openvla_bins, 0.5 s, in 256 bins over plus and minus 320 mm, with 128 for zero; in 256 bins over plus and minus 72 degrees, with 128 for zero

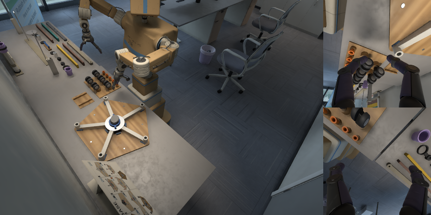R -596 -476 1476, -9 63 77, -99 -14 0, 126, tips 0 -85 140, 0 85 140. L -352 -169 1332, -38 54 75, -26 72 -65, 46, tips 0 32 146, 0 -31 147. Base. Camera 1067, 9 -64 -76

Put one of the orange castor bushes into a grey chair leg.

128 128 128 128 128 128 255 128 128 128 128 128 128 122 103 162 131 123 135 93 128 128 128 128 128 128 128 128 128
